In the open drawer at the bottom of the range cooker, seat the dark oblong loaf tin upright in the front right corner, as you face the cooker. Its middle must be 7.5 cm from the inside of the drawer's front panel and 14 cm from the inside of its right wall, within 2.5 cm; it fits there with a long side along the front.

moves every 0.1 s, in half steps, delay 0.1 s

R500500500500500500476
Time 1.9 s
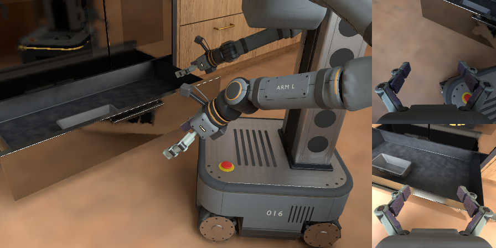C531 R501626567428551547553496585106e613559546 L495616422435571527534495594106e584536358

R495498502494504504500 L500500500498502499500
R486496502484510510500 L497500501496506500500
R472494502469520518500 L496500500493514501500
R462494501456530525500 L491500500487524503500
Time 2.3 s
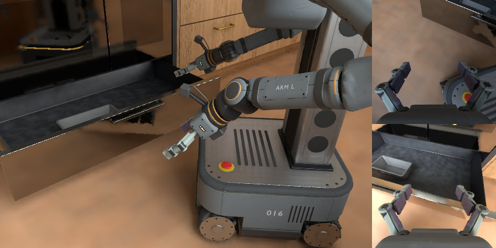C531 R500626567428552547555501583095e613559546 L495616422435571527535496594106e583536358

R452494498441538533500 L487500498480536503500
R441494497429544538500 L483500498473546504500
R436492494421548540500 L479500498469554504500
R433490495418550541500 L474500498465560507500
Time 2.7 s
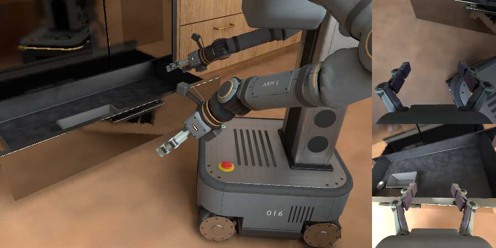C531 R492625567428554545567535565082e609563547 L493617422440573531552506585106e571531352

R431490494416552540500 L470496498462564508500
R429488493416552540500 L468494497461564507500
R429488493416552538500 L467492499461562507500e327406513
R429488493414552537500 L467492499462560508500e327404531
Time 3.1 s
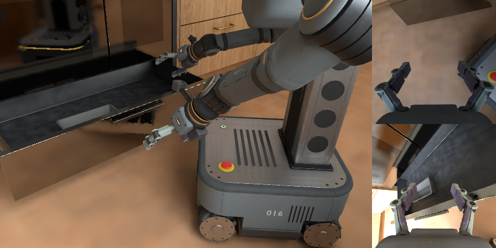C531 R481624566428557540568571521082e601569549 L488617422449578535577523560106e548520347

R428488495414552537500 L469492500465554507500e342410545
R428488495415552535500 L472492502470548507500e371424551
R428486495413552534500 L479492503477536506500e405446546
R429484493412552531500 L483494503482526504500e434460536
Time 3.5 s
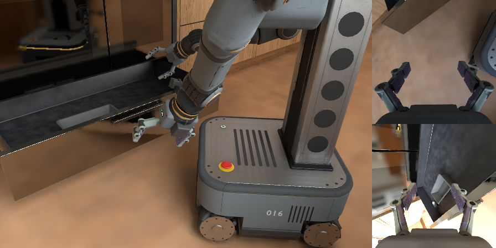C531 R470622565427560534551580468082e592574552 L484616422456583534589535530106e523506352

R429482493411554529500 L490496502489516503500e460476525
R430484491412554527500
R430482491411554524500
R430482491409552523500
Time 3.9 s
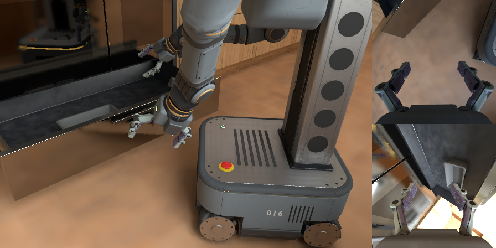C531 R459620564426562526523559423082e583577554 L482615422458584533590538520106e515501357

R430482491410552522500
R430482491410552519500
R433482491409552516500
R434482493408552514500
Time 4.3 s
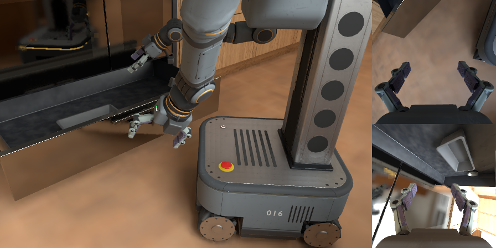C531 R448618562425564517492516402082e573579556 L482615422457584533590538519106e514501357

R436482494407554511500
R436482494407554506500
R437480492407554502500
R437480491407552497500
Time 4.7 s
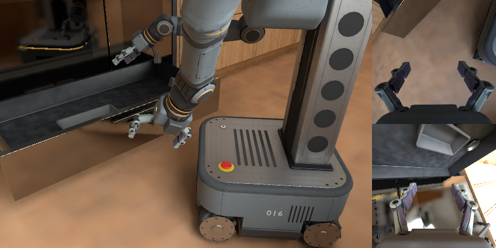C531 R437616561425565506464467413082e563580559 L482615422457584533590538519106e514501357

R439480491407552493500
R442480491406552490500
R444480491408552487500
R444478491408552482500
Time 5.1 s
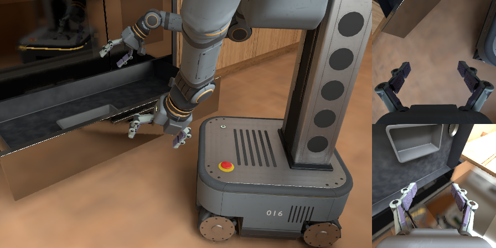C531 R428613560427568493443433452082e552579560 L482615422457584533590538519106e514501357

R445478490411550477500
R446478491411550472500
R448478492414550467500
R449480494415552464500
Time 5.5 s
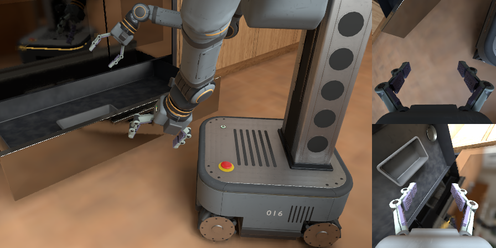C531 R419610558432570479428431505082e540577561 L482615422457584533590538519106e514501357

R451480495417552460500
R454480494419554456500
R458478494424552455500
R465478493431548456500
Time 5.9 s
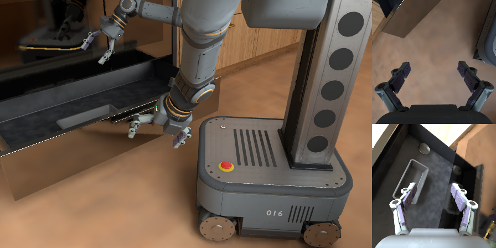C531 R411608558439571465424461552082e527572561 L482615422457584533590538519106e514501357

R471480494441540461500
R479482494454532467500
R487486495469522477500
hold
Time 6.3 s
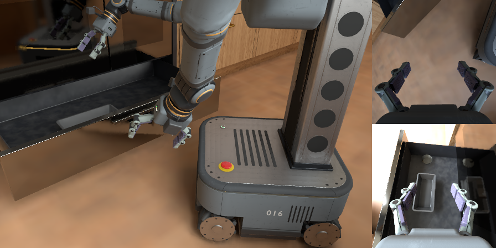C531 R406605557446571454433497574082e516565560 L482615422457584533590538519106e515501357

R498494499494506495500
hold
hold
hold
hold
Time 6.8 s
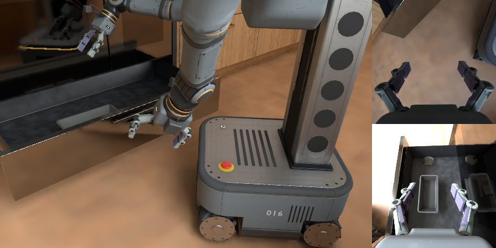C531 R406604556447571453436503577082e514564560 L482615422457584533590538520106e515501357

hold
hold
R502496501
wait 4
R502500501 L501500498e499502502
R502508501e498510499 L501508498e499508502
R502520501e498522499 L501520498e499520502
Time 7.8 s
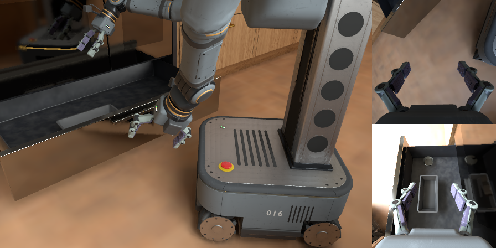C531 R406604556447571453436503577082e514564560 L482615422457584533590538519106e515501357

R503534499e498536499 L502534501e499536502
R501548498e498548499 L502548501e490544506
R501560498e499556497 L502560501e472548519
R500568500e497558496 L500568500e455548531
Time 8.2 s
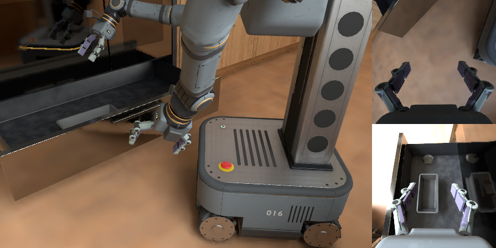C531 R406610556447571453436503577082e514568560 L482621422457584533590538520106e514505357

R500566500e496558498 L500566500e466550523
R502560501e498558499 L500560500e482554513
R502556501e498556499 L502556501e493556505
R502556501e498556499 L502556501e494556504
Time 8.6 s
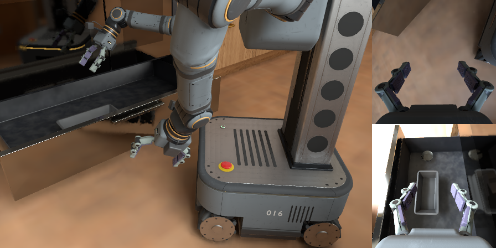C531 R406621556447571453436503577082e514577560 L482632422457584533590538520106e509513361

R502554501e498558499 L502554501e501558498
R500556500e498558499 L501556498e500558500
R501552498e498556499 L501554498e504558497
R501556498e498556499 L501556498e495556504
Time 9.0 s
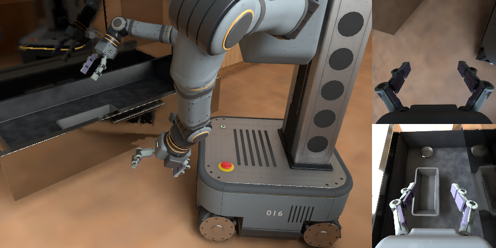C531 R406629556447571453436503577082e514586560 L482640422457584533590538520106e509522361

R501554498e498556499 L500554500e500556500
R502554501e498558499 L500554500e500556500
R502554501e498558499 L500554500e503558499
R502556501e498558499 L502556501e495556504
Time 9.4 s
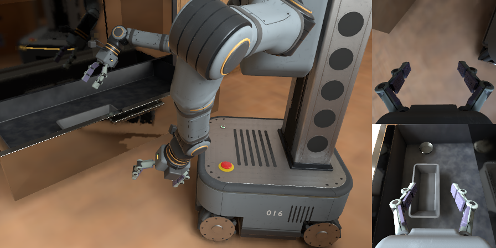C531 R406638556447571453436503577082e514595560 L482649422457584533590538520106e509531360

R500556500e498558499 L502556501e496556503
R500556500e498558499 L503556499e500558500
R500556500e498556499 L501556498e499558502
R500554500e498556499 L501554498e500556500
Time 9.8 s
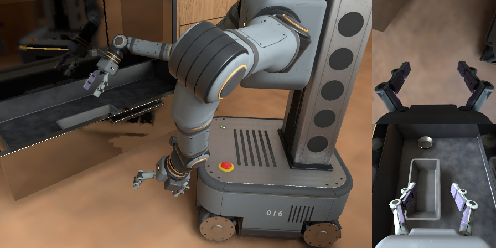C531 R406647556447571453436503577082e514604560 L482658422457584533590538519106e509540361

R500554500e498556499 L500554500e499554502
R500548500e500558500 L500548500e518560487
R503538499e501554503 L500538500e538562474
R502524501e501540503 L500526500e535546475
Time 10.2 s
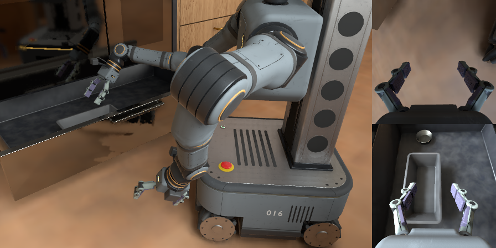C531 R406656556447571453436503577082e514613560 L482667422457584533590538519106e510549360

R502512501 Le522526487
hold
hold
hold
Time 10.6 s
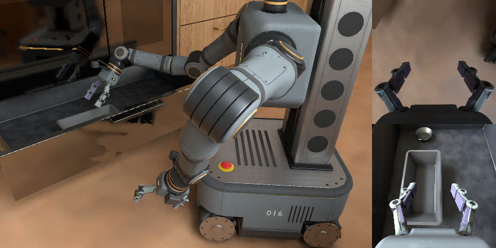C531 R406658557447571453436503577082e514618560 L482669422458584533590538519106e514555357

R490516493493510496506
R482534486488520492500
R473550482485526490500
R472556479487524491500
R474556480488520492500
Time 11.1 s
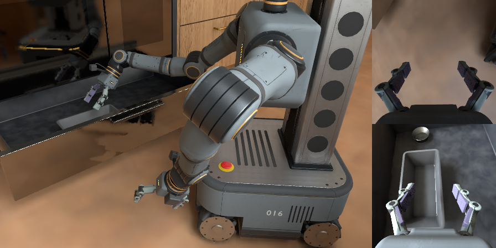C531 R404662555446570454442509581088e512618558 L482669422457584533590538520106e514555357

R477558479492514494500
R481558479
R483556480
R487548482500502500500
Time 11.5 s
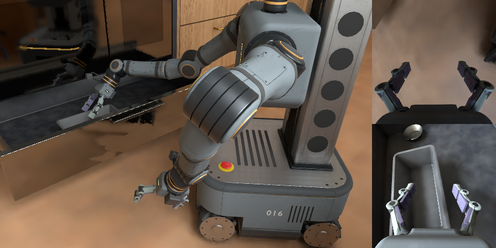C531 R400672552445570455450516585088e507615554 L482669422457584533590538519106e514555357

R489536486
R494522490
hold
hold
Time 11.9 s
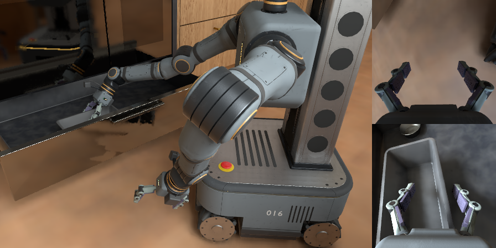C531 R398678549444570455451516585088e502610552 L482669422457584533590538519106e514555357

hold
hold
R502498501500502500460
R503498499500500500460
R503498499500500500460
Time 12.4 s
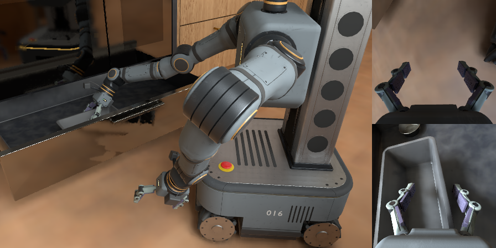C531 R397679549444570455451516586088e501609551 L482669422457584533590538519106e514555357

R503498499500500500460
R500496500500500500460
R500498500500500500460
R500498500500500500460
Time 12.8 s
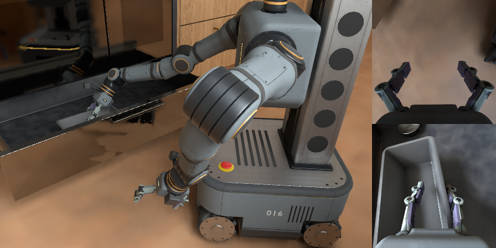C531 R398679549444570455451516586041e501609551 L482669422457584533590538520106e514555357

hold
hold
hold
R502494501
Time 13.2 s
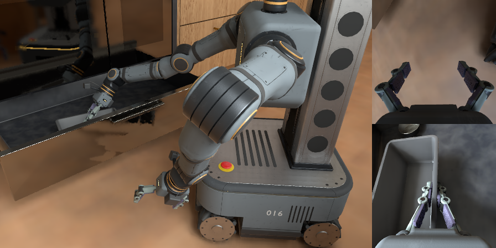C531 R397679549444570455451516586007e501608551 L482669422457584533590538519106e514555357

R502480501
R507462504
R523450516499498502500
R547448531
